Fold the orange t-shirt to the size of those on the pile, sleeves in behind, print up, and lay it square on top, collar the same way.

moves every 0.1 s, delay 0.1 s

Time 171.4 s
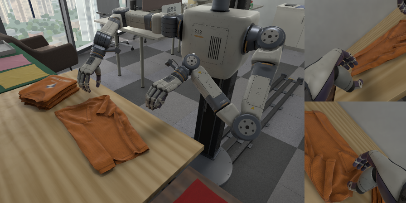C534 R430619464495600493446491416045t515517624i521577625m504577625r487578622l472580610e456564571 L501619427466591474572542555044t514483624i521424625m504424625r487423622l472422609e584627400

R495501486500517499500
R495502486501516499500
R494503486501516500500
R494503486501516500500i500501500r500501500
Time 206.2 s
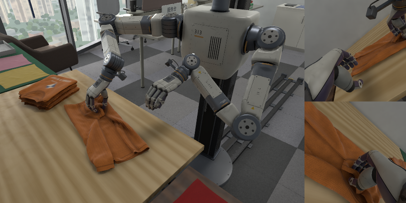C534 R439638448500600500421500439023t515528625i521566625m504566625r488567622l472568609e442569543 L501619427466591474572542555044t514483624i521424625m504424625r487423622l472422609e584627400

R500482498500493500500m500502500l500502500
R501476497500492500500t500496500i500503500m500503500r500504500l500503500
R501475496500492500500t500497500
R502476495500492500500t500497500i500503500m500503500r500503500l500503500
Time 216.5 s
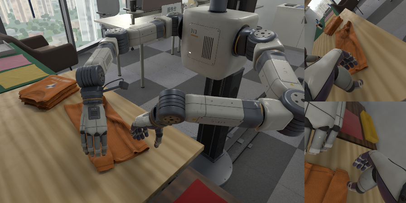C534 R457621373492600498525500403047t515516625i521577625m504578625r488578622l472580609e461570478 L497623381500600500564500423044t514483624i521424625m504424625r487423622l472422609e590581360

R495510505500493499500 L486508518500502500500
R495510504499493499500t500498500i500503500m500502500r500503500 L486508517t500503500i500497500m500497500r500497500l500497500
R496509504499493499500i500502500l500501500 L487508516501502501500
R496509504500493500500t500498500i500502500m500502500r500502500l500502500 L489508515t500503500i500497500m500498500r500497500l500498500
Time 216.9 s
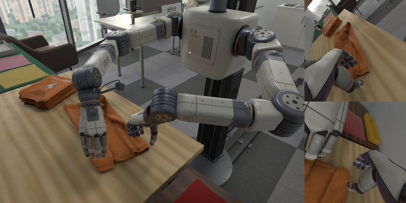C534 R455624374493600497532500405050t515514625i521579625m504579625r488580622l472582609e461573478 L493625386500600500562500422048t515484624i521422625m504421625r487421622l472419609e586583361

R496509504500493499500t500498500 L490508514501502501500r500498500
R497510503500493499500t500497500i500502500m500502500r500502500l500502500 L490508513t500503500i500498500m500498500r500497500l500498500
R497511503500493499500t500498500m500502500 L491509511500502501500m500498500
R498510502500493500500t500498500i500502500m500502500r500502500l500502500 L493509509t500503500i500498500m500497500r500498500l500497500
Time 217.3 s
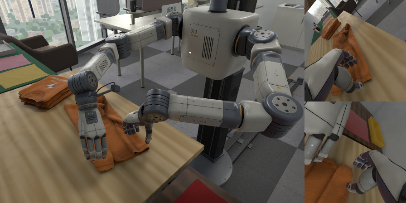C534 R454628376494600496542499409055t515512625i521582625m504582625r487583622l472585609e462576478 L488628393499600501560502420054t515488624i521418625m504419625r487418622l472416609e581585363

R498510502500493500500m500502500 L496510507501502500500
R499510501500494500500 L497510505r500499500e496502502
R499511501 L498511504501501500500
R500512501 L498511503
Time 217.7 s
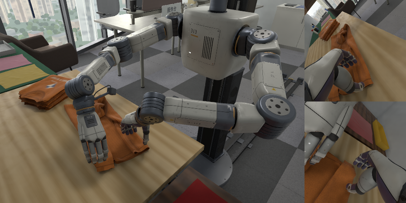C534 R453632377495600495550499413058t515510625i521583625m504584625r487584622l472587609e464578476 L486632396499600502558502419059t515490624i521417625m504416625r487416622l472413609e579587364

R499513501 L498513502
R499514500 L498513501
R499514500 L499514501
R500512501 L500513501
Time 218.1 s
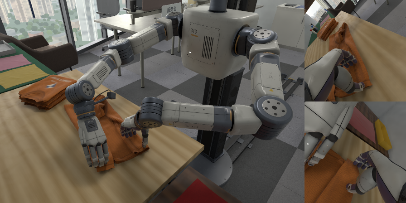C534 R453636377495600495551499414059t515510625i521583625m504584625r487584622l472587609e466581475 L485636397499600502558503419059t515490624i521417625m504416625r487416622l472413609e578589365

R500509501 L500509501
R500506500 L499506501
hold
L500502500
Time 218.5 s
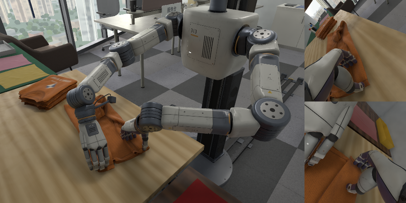C534 R453640377495600495551499414059t515510625i521583625m504584625r487584622l472587609e466583475 L485640397499600503558503419059t515490624i521417625m504416625r487416622l472413609e578591366

Ri500501500
Rt500504500i500498500m500499500r500494500l500493500 Lt500495500i500503500m500501500r500506500l500507500
Rt501511499i500494500m500497500 Lt500489500i500506500m500503500
Rt501517498i499491499m500495499 Lt501484499i500509500m500504500r500506500
Rt501516498i499491499m500495499r500496500l500497500 Lm500505500r500504500l500503500
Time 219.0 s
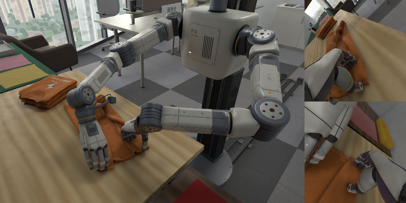C534 R453641377495600495551499414054t515513624i521582625m504583625r487580622l472581609e467583475 L485641397499600502558503419054t515487624i521419625m504417625r487420622l472419609e578591366

Ri500493499m500494499r500495500l500496500 Lt500492499i500506500m500505500r500505500l500505500
Rt500503500m500495500r500493500l500494500 Lt500497500i500504500m500506500r500506500l500506500
R500501500t500499500i500498500r500496500l500496500 Lt499500500i500502500m500504500
Rt499494501i500502501m500500501r500500499l500501500 Lt500504501i500499500m500501500r500499500l500499500
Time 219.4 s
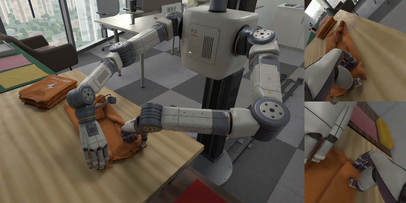C534 R453641377495600495551499414032t516528623i521572624m504576624r487574622l472576609e467583475 L485641397499600502558503419034t516474623i521427625m504423625r487426622l472424609e578591366

Rt499490501i500505501m500502501r500505500l500505500 Lt499508501i500496500m500499500r500495500l500495500
Rt499490502i500505501m500503501r500505500l500505500 Lt500509501i500495500m500498500r500494500l501494500
Rt500491501i500505500r500504500
Rt500493501m500501500 Lm500499500
